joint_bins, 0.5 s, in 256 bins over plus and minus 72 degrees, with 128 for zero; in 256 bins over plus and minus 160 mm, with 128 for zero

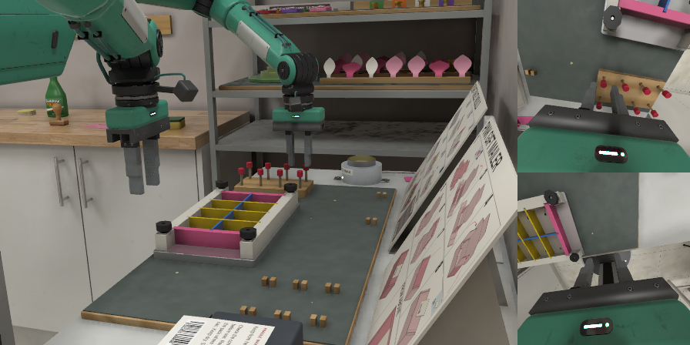R joints 87 22 -113 127 -107 73 -72, 361 -39 999, 0 0 -100, 0 -100 0, 40. L joints 75 72 -106 104 77 -62 -54, 485 450 920, 0 0 -100, -100 0 0, 27. Torso joints 789. Base. Camera 800 -799 1231, -31 92 -25, 95 31 -4

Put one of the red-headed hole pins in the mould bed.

128 128 128 128 128 128 128 92 124 125 127 124 126 133 128 62 128 128 128 128
